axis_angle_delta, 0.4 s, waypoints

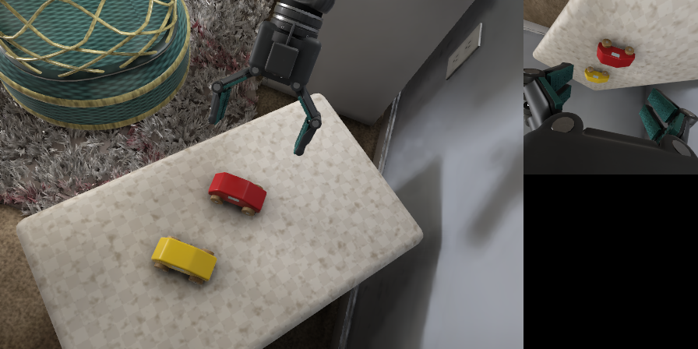R 701 123 580, 49 -47 -74, 70 71 1, 112. Camera 919 -65 1054, -30 32 -90, 44 88 17

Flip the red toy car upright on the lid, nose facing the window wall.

position: -0.7 0.7 2.7; rotation: 0.65 0.76 0.00 4.3
